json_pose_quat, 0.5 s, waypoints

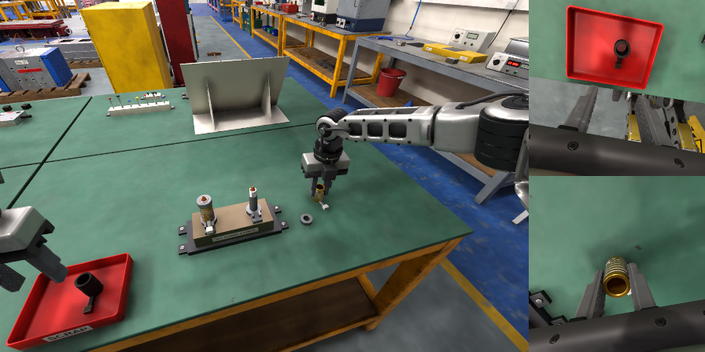R 533 -282 834, 0 0 -100, -11 -99 0, 28. L 354 269 956, 0 0 -100, -2 -100 0, 48. Base. Camera 122 -20 1287, 74 -18 -65, -24 -97 0
{"right": {"position": [0.533, -0.282, 0.834], "rotation": [0.002, 0.998, -0.056, -0.001], "gripper": 0.028}, "left": {"position": [0.354, 0.269, 0.956], "rotation": [0.001, 1.000, -0.008, 0.002], "gripper": 0.048}, "base": [0.000, 0.000, 0.000]}

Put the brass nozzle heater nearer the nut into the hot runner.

{"right": {"position": [0.528, -0.254, 0.893], "rotation": [0.002, 0.998, -0.062, 0.000], "gripper": 0.000}}
